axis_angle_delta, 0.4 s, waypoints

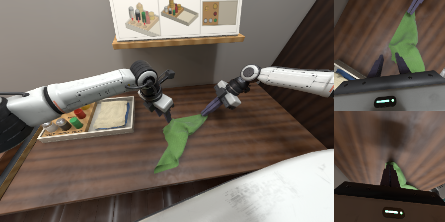R 461 -338 831, 14 47 -87, -98 17 -7, 2. L 473 -126 875, 13 -26 -96, -87 -50 2, 44. Base. Head -19 49. Camera 144 -25 1305, 62 -21 -75, -32 -95 0

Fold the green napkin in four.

right position: 0.0 0.0 0.0; rotation: 0.73 -0.55 -0.40 0.3; gripper: 0.0
left position: -0.9 2.0 0.4; rotation: 0.12 0.00 -0.99 15.3; gripper: 4.3
base: 0.0 0.0 0.0
head: 0.1 0.0
